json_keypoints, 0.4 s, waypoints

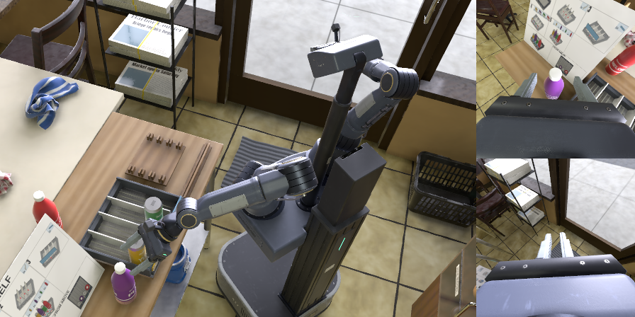R 414 -352 1079, 81 -13 -57, -16 -99 0, 16. L 7 678 1043, 13 78 -61, 99 -17 0, 75. Base. Camera -653 895 2383, 47 -40 -79, -57 -82 8
{"right": {"points": [317.3, -336.8, 1147.9, 417.3, -334.1, 1079.2, 411.6, -370.0, 1079.0]}, "left": {"points": [-8.7, 583.5, 1116.2, 53.8, 669.8, 1043.4, -39.4, 685.6, 1043.6]}, "base": [0.0, 0.0, 0.000]}

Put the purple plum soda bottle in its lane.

{"right": {"points": [317.8, -337.5, 1147.8, 417.7, -333.8, 1079.1, 412.3, -369.8, 1078.8]}, "left": {"points": [-2.1, 621.7, 1078.9, 60.4, 708.1, 1006.3, -32.9, 723.9, 1006.5]}, "base": [0.0, -0.2, -0.001]}
